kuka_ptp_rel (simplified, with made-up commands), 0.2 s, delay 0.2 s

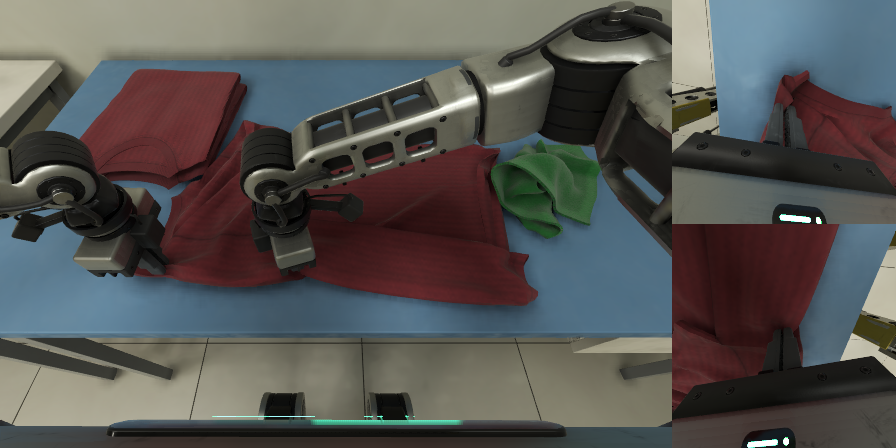R joints 85 1 -108 97 -97 73 170, 332 64 828, 0 0 -100, -95 -31 0, 2. L joints 73 72 -97 125 -108 75 146, 325 281 829, 0 0 -100, 100 -1 0, 5. Torso joints 400. Base. Head 0 56. Camera 111 0 1261, 56 0 -83, 0 -100 0

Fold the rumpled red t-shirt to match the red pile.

R: PTP_REL {A1 0.17, A2 0.00, A3 0.14, A4 0.61, A5 0.03, A6 0.19, A7 0.56}
R: GRIP(0.0)
L: PTP_REL {A1 0.13, A2 0.47, A3 0.19, A4 0.89, A5 0.11, A6 0.38, A7 0.33}
L: GRIP(0.3)
